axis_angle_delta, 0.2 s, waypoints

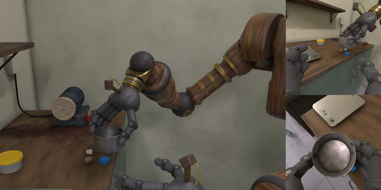R 638 -375 898, 63 10 -77, 15 -99 0, 77, tips 0 -47 145, 23 45 147, 0 48 147, -23 45 147. L 699 -182 887, 7 -100 3, -100 -7 0, 108, tips 0 64 145, 23 -62 146, 0 -62 146, -23 -62 146. Camera 1079 216 1228, -67 -69 -28, -72 69 -1

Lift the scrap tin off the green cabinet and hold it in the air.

right position: 2.6 4.0 0.3; rotation: 0.04 -0.04 1.00 8.5; gripper: 6.2; thumb: 0.0 1.8 -0.2; index: 0.0 -0.9 0.0; middle: 0.0 -1.1 0.0; ring: 0.0 -0.9 -0.1
left position: 0.0 0.0 0.0; rotation: -0.65 -0.27 -0.71 0.1; gripper: 10.8; thumb: 0.0 0.0 -0.1; index: 0.0 0.0 0.0; middle: 0.0 0.0 0.0; ring: 0.0 0.0 0.0
